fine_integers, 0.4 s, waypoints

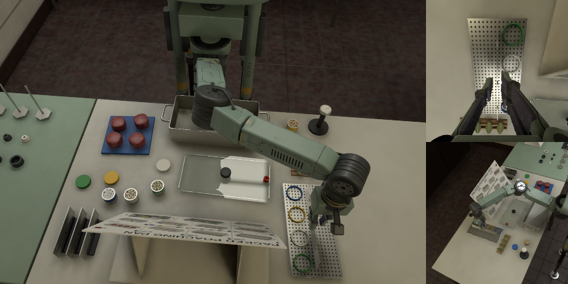R 747 341 82, 0 0 -100, 6 -100 0, 16. Base. Camera 1111 92 933, -57 -5 -82, -10 100 0
74651,34091,8210,31380,905,15,1628,0,0,0

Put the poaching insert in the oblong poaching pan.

73706,33941,6503,31371,1094,17,1629,-64,-7,-1
